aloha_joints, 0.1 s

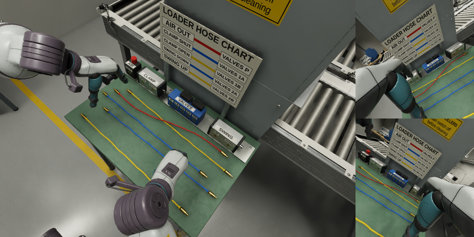R joints 79 63 -47 136 48 -83 58, 617 -217 1092, 15 4 -99, 98 8 15, 83, tips 21 -14 152, 22 125 154, 8 54 93. L joints 103 44 -61 122 58 -100 66, 668 114 1169, 0 0 -100, -100 0 0, 83, tips 21 14 152, 22 -126 154, 8 -54 93. Torso joints 470. Base. Camera 461 -324 1746, 42 29 -86, 65 -76 6
[1.801, 0.776, -1.066, 2.132, 1.017, -1.744, 1.156, 0.70, 0.021, 0.014, 0.152, 0.022, -0.126, 0.154, 0.008, -0.054, 0.093, 1.377, 1.105, -0.819, 2.378, 0.842, -1.450, 1.018, 0.70, 0.021, -0.014, 0.152, 0.022, 0.125, 0.154, 0.008, 0.054, 0.093, 0.470, 0.000, 0.000, 0.000]

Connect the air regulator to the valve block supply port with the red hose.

[1.801, 0.776, -1.066, 2.133, 1.017, -1.743, 1.157, 0.70, 0.021, 0.014, 0.152, 0.022, -0.130, 0.153, 0.008, -0.054, 0.094, 1.422, 1.068, -0.868, 2.388, 0.807, -1.465, 1.029, 0.70, 0.021, -0.013, 0.152, 0.022, 0.130, 0.153, 0.008, 0.054, 0.094, 0.470, 0.000, 0.000, 0.000]
